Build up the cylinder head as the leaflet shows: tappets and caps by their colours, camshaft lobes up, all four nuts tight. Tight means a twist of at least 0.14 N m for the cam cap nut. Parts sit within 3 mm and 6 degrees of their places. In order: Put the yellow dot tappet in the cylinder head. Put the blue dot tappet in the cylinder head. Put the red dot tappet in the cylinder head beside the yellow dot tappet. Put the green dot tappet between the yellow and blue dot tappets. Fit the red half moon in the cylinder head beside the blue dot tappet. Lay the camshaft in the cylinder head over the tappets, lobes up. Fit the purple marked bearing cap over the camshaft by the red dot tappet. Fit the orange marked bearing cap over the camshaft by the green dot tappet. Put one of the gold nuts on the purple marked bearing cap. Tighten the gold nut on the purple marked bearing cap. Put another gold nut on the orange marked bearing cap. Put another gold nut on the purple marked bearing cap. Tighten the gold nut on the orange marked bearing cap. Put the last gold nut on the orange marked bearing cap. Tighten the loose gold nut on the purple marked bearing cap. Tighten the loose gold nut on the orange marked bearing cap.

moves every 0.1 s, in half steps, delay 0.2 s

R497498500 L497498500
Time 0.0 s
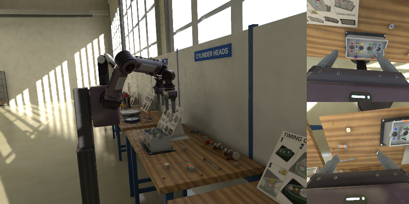C508 R523568583500600500474500596110e465490534 L512570683500600500526500403110e445492719

hold
R497498498
R499496492501502498500 L496500502
R499496484502506497500
R498494479502508497500
R498494473502508497500e484502488
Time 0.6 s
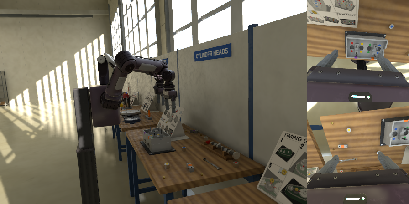C508 R523567582500600500474500597110e465490533 L512570683500600500526500403110e445492719

R497494468504508498500e478502486
R496494462505510496500e478506479
R496496459505512496500e478512473
R494498458507514498500e476516472
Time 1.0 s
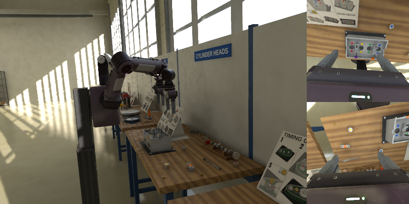C508 R523566575502600504481497598110e459492527 L512570683500600500526500403110e445492719

R491500458510514497500e473520470
R490504457510512497500e471524468
R487510460511512498500e472530467
R486514465514512498500e474536465
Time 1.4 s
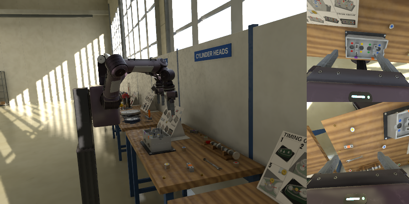C508 R523566565505599510491490599110e452497519 L512570683500600500526500403110e445492719

R484518471514510498500e474540465
R482524477516510499500e477544468
R482528487517508500500
R482532497519504502500
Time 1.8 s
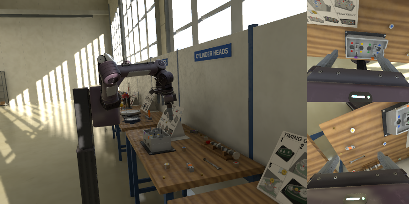C508 R521570558507598519498481598110e447504513 L512570683500600500526500403110e445492719

R484536508518500503500e498558473
R486538519518498503500e505562476
R484538531518496503500e508564479
R484536541518492503500e515564484
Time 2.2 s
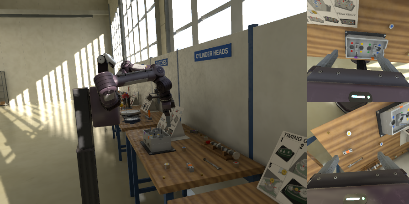C508 R518577557507594533502467594110e443517506 L512570683500600500526500403110e445492719

R485534546518492503500e522560491
R487530550515490504500e529558494
R491526556510488503500e540556497
R490524560509488502500e543554502
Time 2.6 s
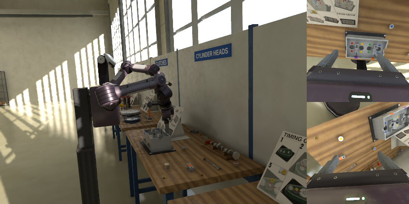C508 R515586565502589546499454589110e445530502 L512570683500600500526500403110e445492719

R489520562508486503500e545544506
R488514563504484501500
R486514562502482501500
R486510559500480500500e555524516
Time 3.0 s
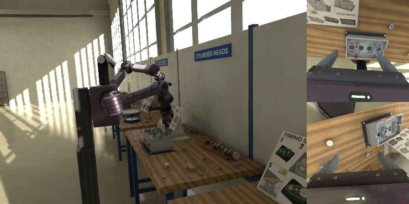C508 R513592579494585552491447585110e456542503 L512570683500600500526500403110e445492719

R485508554497480498500e552506521 Le504498498
R484506548492480497500e550496520
R484506545489480494500e552490524
R487506538488482493500e548486526
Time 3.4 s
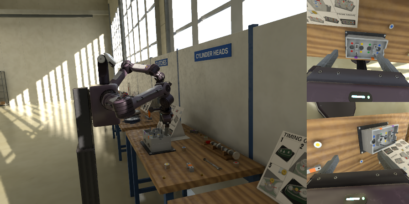C508 R511594590488585551480448583110e464545506 L512570683500600500526500403110e445491719

R488506529486482495500e547480528
R490504520485484494500e541474526
R492502514483486492500e537468528
R494502508483486492500e532466527
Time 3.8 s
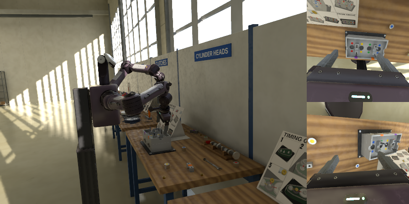C508 R508596598485590541465457583110e474542512 L512570683500600500526500403110e445492719

R496502502483488492500e526464525
R498500496482490491500e522464521
R502500491483492490500e516462522
R504498488483492490500e513460522
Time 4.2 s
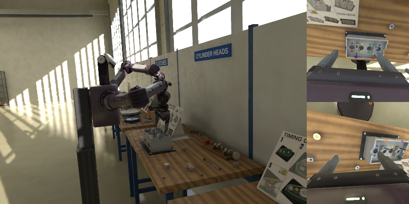C508 R507597599486595527455470584110e480534517 L512570683500600500526500403110e445492719

R505496486484494491500e510460523
R504496485485496494500e508466519
R504496485486496492500e507470518
R506496485486498492500e507474518
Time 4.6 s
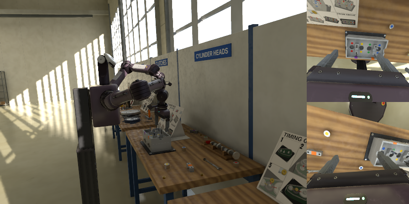C508 R509597596493599513448486584110e483524522 L512570683500600500526500403110e445492719

R504494485489498494500e502476514
R502494487491500496500e502480511
R503496490494500495500e501484508
R500498493495500496500e503488510
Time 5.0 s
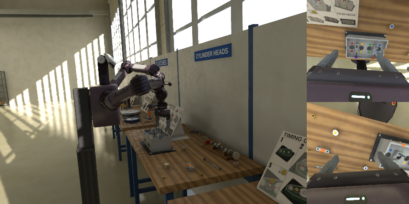C508 R510596593497600504446495584110e483520523 L512570683500600500526500403110e445492719

R498498496497500498500
hold
hold
hold
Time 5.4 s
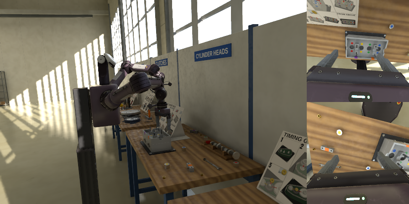C508 R511596591500600500446500584110e482518524 L512570683500600500526500403110e445491719

hold
hold
R496496502
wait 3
B502501495
B506502484
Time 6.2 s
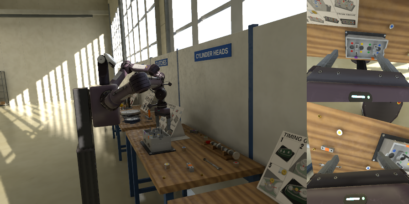C508 R511595591500600500446500584110e482518524 L512570683500600500526500403110e445492719

B512504469
B517505455
B522506444
B525507437
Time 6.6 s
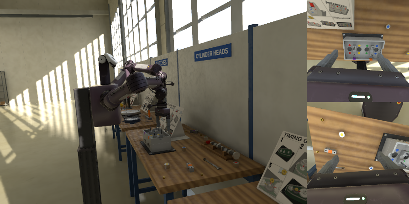C508 R511595585500600500453500588110e478517520 L520570676500600500517500402110e457492717

B527508431
B527508429
B526508430
B525507434
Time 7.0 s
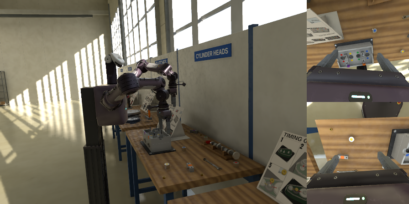C508 R512595569500600500472500596110e465518513 L539570656500600500497500400110e485492710

R496498502 B522506442
B518505453
B513504465
B508503479
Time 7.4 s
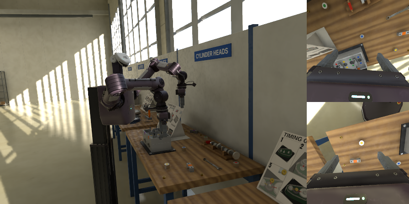C508 R509596555500600500490500600110e453518508 L552570636500600500479500402110e508491698

hold
hold
hold
hold
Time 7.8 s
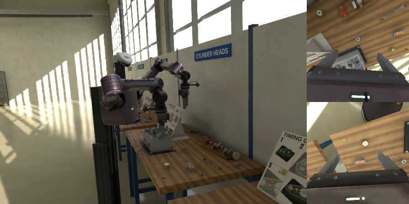C508 R508595552500600500494500600110e450518508 L554570631500600500475500403110e513491696

hold
hold
hold
hold
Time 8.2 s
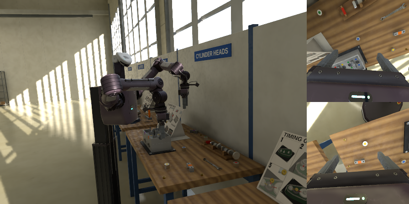C508 R508595553500600500494500600110e450518508 L553570632500600500475500403110e513492696

R500514507500500500460e509494504 L506512515500500500460
R503532512500500500460e518490509 L518528529500500500460
R507548518500500500460e528500509 L533542542500500500460
R509562522e536506509 L543552552
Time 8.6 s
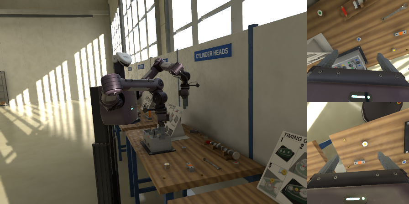C508 R508598553500600501494499600110e451517508 L555572633500600500475500403110e513492696

R509574524498500499460e546516509 L548560559498500499460
R509580524498500499463e551534506 L549564562498500499463
R508582526e551536508 L549564564e526542522
R508578523 L550564563e529550522
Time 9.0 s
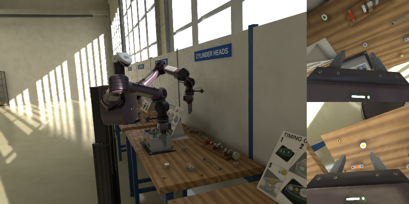C508 R510613558500600500494500600061e458518510 L565585645500600499475499403070e516497702

R507568520 L550566563e528550516
R505556516 L550566563e526554515
R501542508 L548566563e524554511
R499526504e512526501 L548564563e525556506
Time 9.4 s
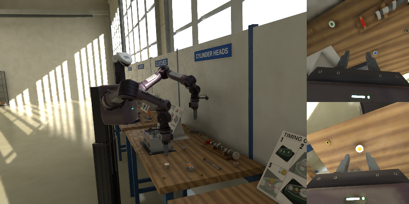C508 R512631563500600500494500600046e470526513 L578601661500600499475499403045e523510708

R498512503 L550564560e525562504
L550566560e524562498
L548568559e523564492
L547566558e522560484
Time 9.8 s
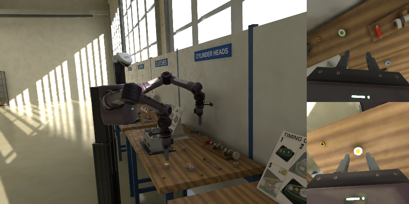C508 R513635563500600500494500600046e472530513 L588615673499600499475499403045e526519711

L538562549e520562480
L531554538e516554479
L518542526e511538478
L508528513e508526483
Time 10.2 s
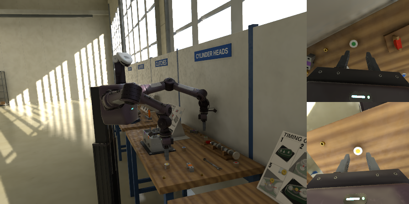C508 R513635563500600500494500600046e472530513 L598631686499600499475499403045e531535708

L502514504
hold
hold
R498500499
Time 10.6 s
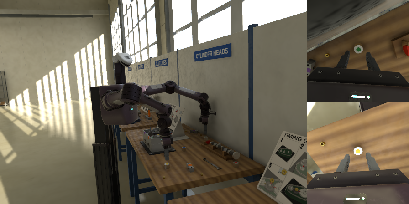C508 R513635563500600500494500600046e471530513 L600635688500600499475500403045e532538707

hold
hold
L496496499
R497498498 L493496500
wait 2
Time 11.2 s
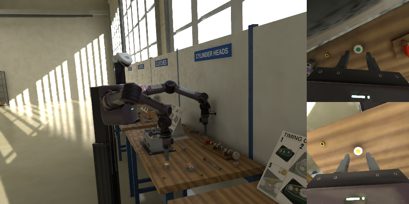C508 R513635563500600500494500600046e471530513 L600635688500600499475500403045e531538708

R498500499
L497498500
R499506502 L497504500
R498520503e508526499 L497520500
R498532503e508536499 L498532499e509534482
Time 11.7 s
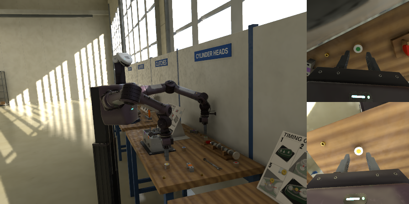C508 R513635563500600500494500600046e471530513 L599635688500600499475500403045e531538708

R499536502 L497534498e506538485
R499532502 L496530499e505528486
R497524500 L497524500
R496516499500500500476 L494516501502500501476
